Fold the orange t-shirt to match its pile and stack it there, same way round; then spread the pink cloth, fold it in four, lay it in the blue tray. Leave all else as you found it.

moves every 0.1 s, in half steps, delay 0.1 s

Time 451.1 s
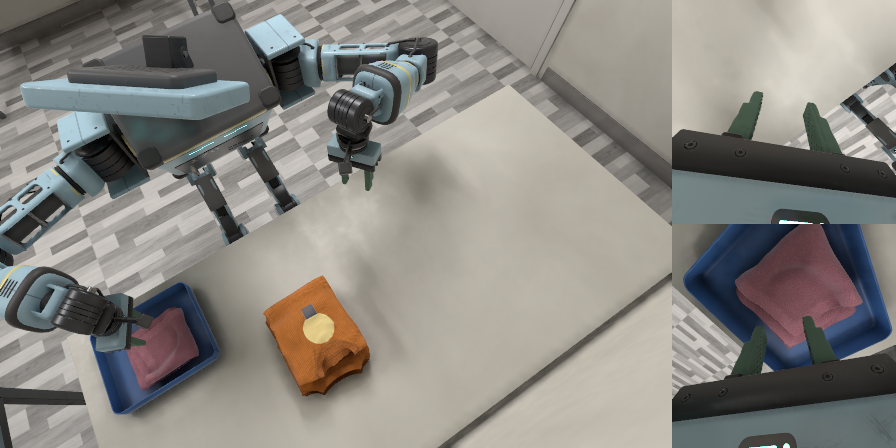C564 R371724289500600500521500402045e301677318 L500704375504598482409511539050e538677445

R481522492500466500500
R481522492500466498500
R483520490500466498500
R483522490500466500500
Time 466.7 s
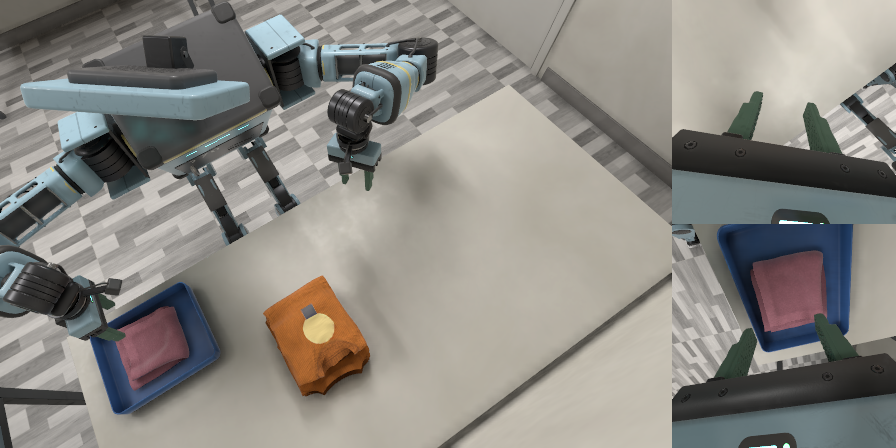C564 R367704292503600494554493416071e298675321 L500704375504598482409511539050e538677445

done
